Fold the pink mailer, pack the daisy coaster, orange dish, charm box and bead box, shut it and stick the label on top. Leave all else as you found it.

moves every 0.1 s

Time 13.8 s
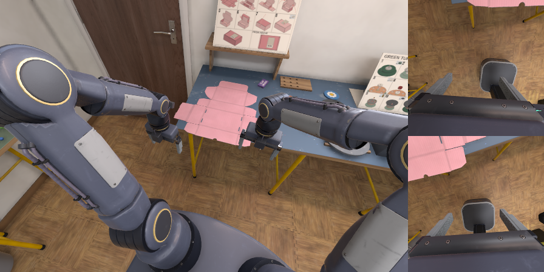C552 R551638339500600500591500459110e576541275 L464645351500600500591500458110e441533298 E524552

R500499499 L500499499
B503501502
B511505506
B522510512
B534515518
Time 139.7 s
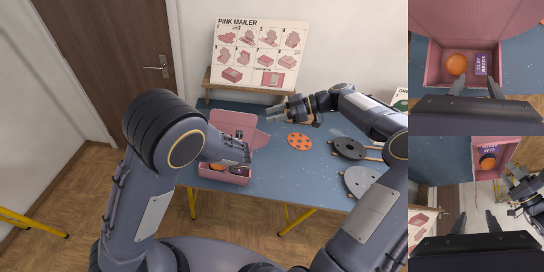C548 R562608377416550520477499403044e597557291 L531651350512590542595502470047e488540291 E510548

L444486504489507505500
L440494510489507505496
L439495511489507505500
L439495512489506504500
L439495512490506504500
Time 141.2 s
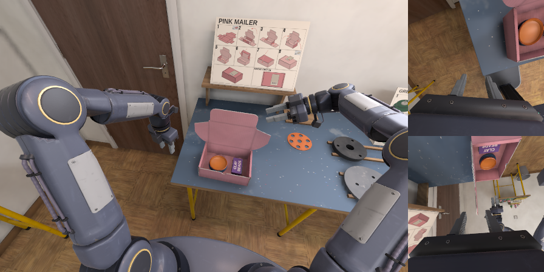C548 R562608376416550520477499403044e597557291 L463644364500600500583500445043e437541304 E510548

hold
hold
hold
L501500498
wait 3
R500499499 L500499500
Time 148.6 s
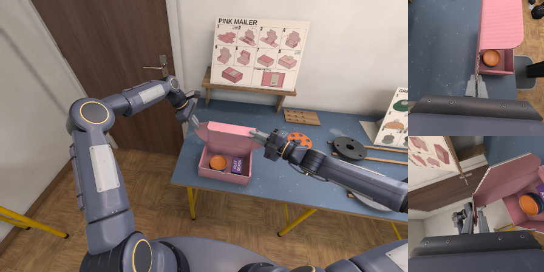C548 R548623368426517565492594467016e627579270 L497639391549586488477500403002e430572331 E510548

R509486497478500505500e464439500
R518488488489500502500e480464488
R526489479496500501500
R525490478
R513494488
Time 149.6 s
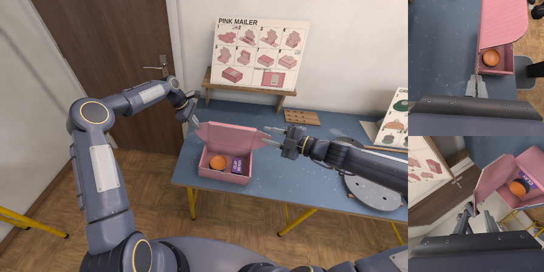C548 R558617361425527561488585448036e617558262 L497639390549586488477500403002e430571331 E510548

R509501503522475481500
R510503503524472479500
R511504502524472479500
R511504502524472478500
R511504503523472478500
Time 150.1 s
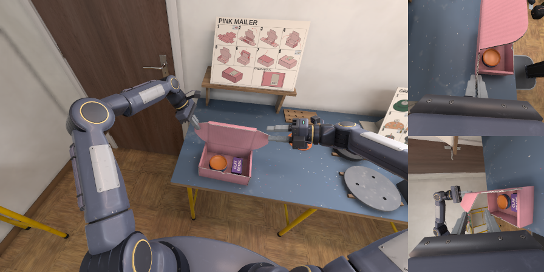C548 R563619362414536536534593489040e618563272 L497639390549586488477500403002e430571331 E510548

R511504504524472478500
R512505504524472479500
R512505504523473479500
R512505506523472479500
R513506507524472478500
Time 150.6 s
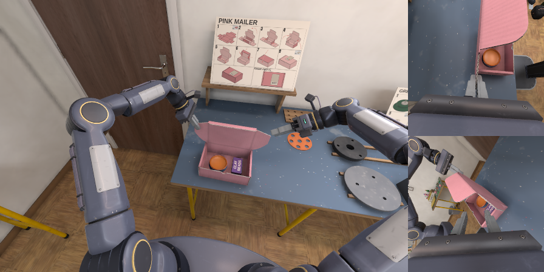C548 R570622365422561512557562555040e614567282 L497639390549586488477500403002e430571331 E510548

R512507508524472479500
R511508509524472478500
R508509510524472478500
R504510510524473479500
R497515508520478483500
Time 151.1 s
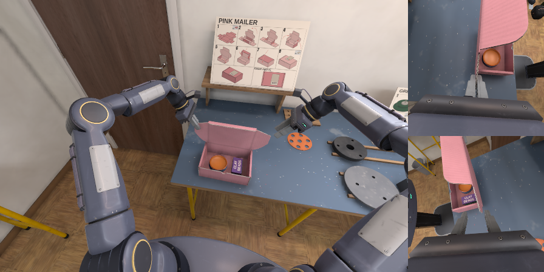C548 R575626370443582508536516592040e610566287 L497639390549586488477500403002e430571330 E510548

R488523506510489491500
R484527504
R485525502500500500500
R490518501500500500495
R494510500
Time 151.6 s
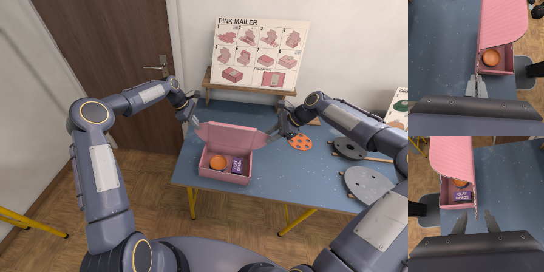C548 R569638373451587511523500597040e609568291 L497639390549586488477500403002e430571330 E510548

R496504500
R498501499
hold
R500499499500500500495
R500499499
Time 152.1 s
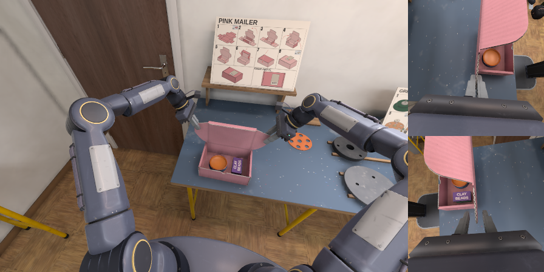C548 R568639373451587511523500597030e609569291 L497639390549586488477500403002e430571330 E510548

R500499499500500500495
hold
R500499499500500500495
hold
R499499499500500500495
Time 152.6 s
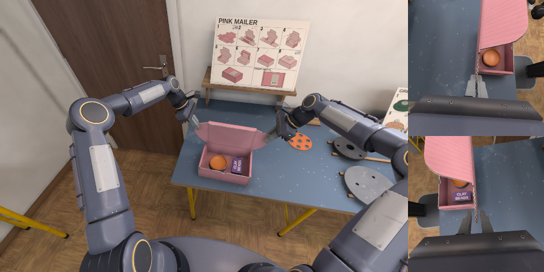C548 R569639373451587511523500597020e609569291 L497639390549586488477500403002e430571330 E510548

hold
R499500499500500500495
R500500499
R500500499500500500497
R500499499
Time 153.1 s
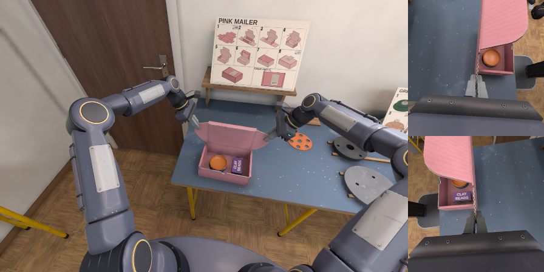C548 R568639373451587511523500597003e609569291 L497639390549586488477500403002e430571330 E510548

R500499499500500500497
hold
hold
R500499499500500500505
hold
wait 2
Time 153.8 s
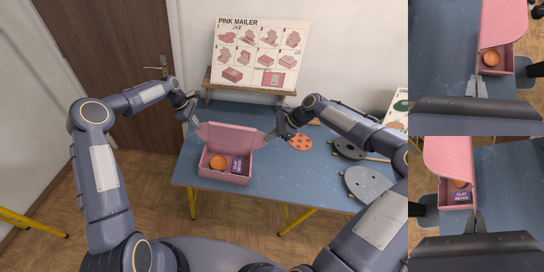C548 R568639373451587511523500597002e609569291 L497639390549586488477500403002e430571330 E510548

hold
hold
Le497507503
Le491514504
Le488520506
Le487524506
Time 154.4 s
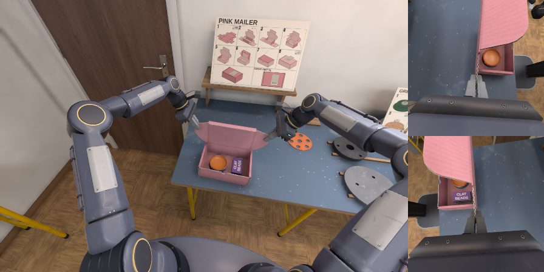C548 R568639373451587511523500597002e609569291 L497639390549587488477500403002e427575331 E510548

Le488526507
Le489526506
Le490527506
Le492528506
R500499498500501500500 Le493530506
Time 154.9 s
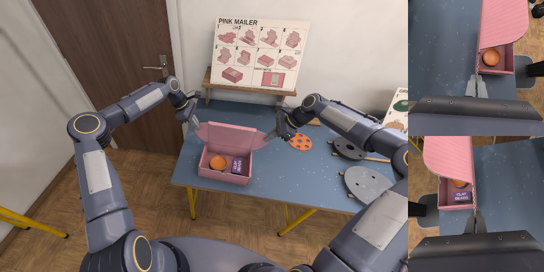C548 R568639373451587511523500597002e609569291 L497639390548587488477500403002e422587334 E510548

R498500495500510500500 L500502495500490499500e485518498
R497501491500523500500 L499501490500477499500e475498486
R493501486501534500500 L500501484500465499500e470480476
R491501484501541500500 L502501481501459499500
R488502485501544500500 L504501481501457499500
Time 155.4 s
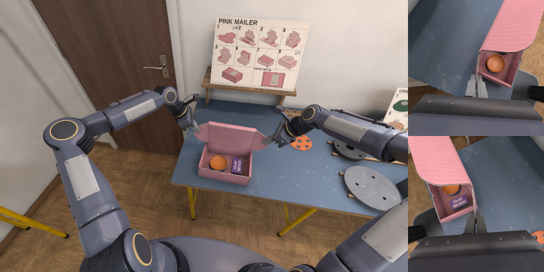C548 R567640370458586529555499584002e606556281 L497639387550586507512501401002e410583326 E510548

R487502487500543500500 L507501482500458499500
R487502491499539500500 L508501485499461499500e521452483
R488502494499534501500 L509501488499467500500
R489501496499531501500 L509501490499470500500
R489502497500529500500e446483505 L510501491499471500500
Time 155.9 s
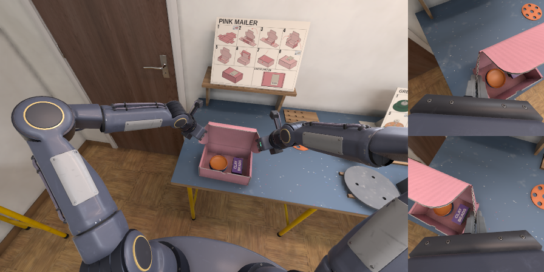C548 R560640365488586550597499524002e583539277 L500640379534585540576501435002e420559317 E510548

R489502498501529500500 L510501492500471499500
R489503498502529501500 L510501492501472499500
R488503498503531501500 L511502492502470498500e533491506
R489505497506528500500 L510504491504473497500
R492509492511518498500 L505507488510483496500
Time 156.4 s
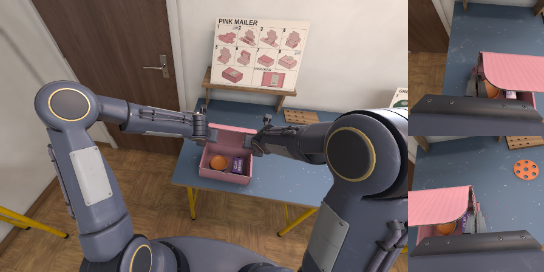C548 R555640364511583554598501478002e547535278 L505640376513583554597500477002e437551317 E510548

R495513486516506497500 L499511485515495496500
R497515483518501495500e384548490 L496514484518499496500
R497515485519501495500e400562493 L496514486518500496500
R499515488517500495500e429561498 L497515488516501496500
R500515489514498496500e448557501 L498516488513501497500
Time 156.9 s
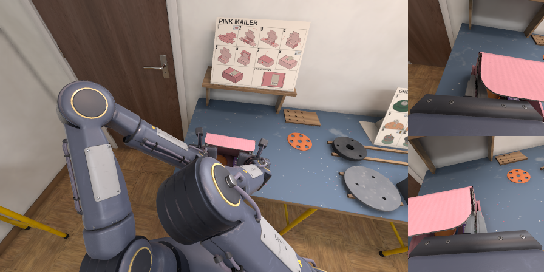C548 R552647357521560577595504470002e497558273 L504647368515560579599496483002e442554322 E510548

R501516490510498496500 L498517489510501498500
R501516490508498497500 L498517490508502498500
R501512493505499498500 L499513493505502499500
hold
hold
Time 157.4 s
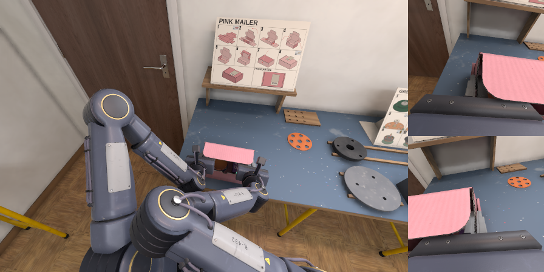C548 R552652353521547586596504474002e484578274 L503652365519547586598496480002e445564330 E510548

hold
R501501499498501500517
hold
hold
R501501499499500501500
hold
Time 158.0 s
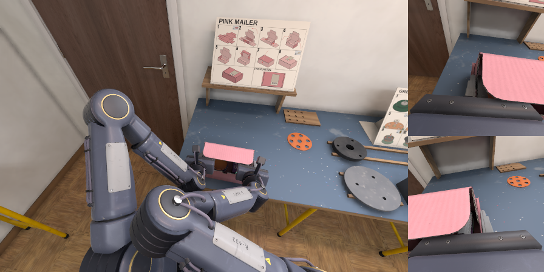C548 R552653353522548585596503473019e484578274 L503652365519547586598497480002e445564330 E510548

hold
R499497496
R498492489
R496487480
R494483472
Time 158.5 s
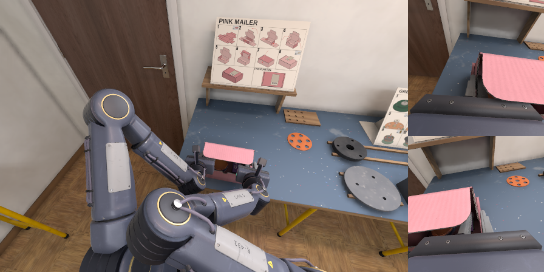C548 R551651350521549585596504474019e484574269 L503652365519547586598497480002e445564330 E510548

R500483472499500500500
R515486477498500501500e513477495
R523487485495499503495e526467511
R520484492491498505500e543449507
R513480496488497506500e560434493
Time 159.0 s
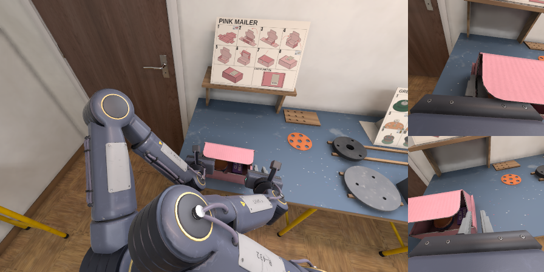C548 R556642339518555581597506475014e494557265 L503652365519547586598497480002e445564330 E510548

R510478497487496506495
R506480499488496506500
R500482502489497505497
R495485503491498504500
R494485504491498504497
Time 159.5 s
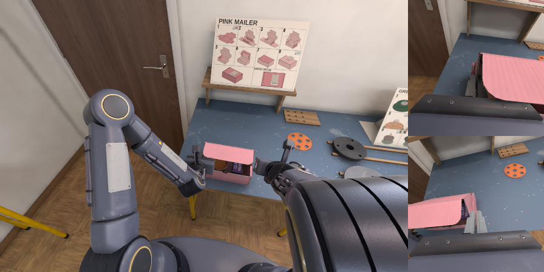C548 R557633340507572569597510479003e533530254 L503652365519547586598497480002e445564330 E510548

R494486504491497504500
R494484506492498504500e588499493
R487488507490497505500e553505503
R477494508488496506500
R471499509487496507500
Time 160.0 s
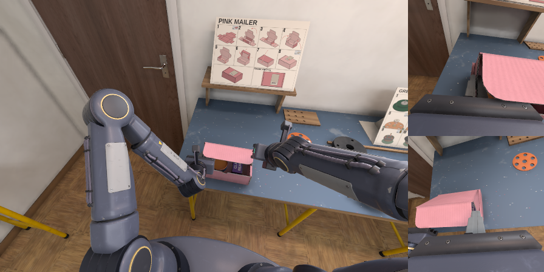C548 R552627344498583556597515481000e568528252 L503652365519547586598497480002e444564330 E510548

R466502511484495508500
R458507513480494510500
R455512514482494510500
R464516510490496506500
R478516505
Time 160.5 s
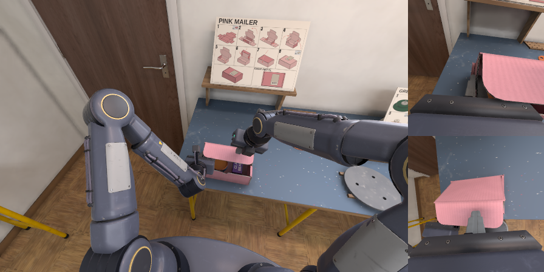C548 R533631350482593531596524484000e565532271 L503652364519547586598497480002e445564330 E510548

R491510502
R497505500500500500500
hold
hold
hold
L500501500497500500518
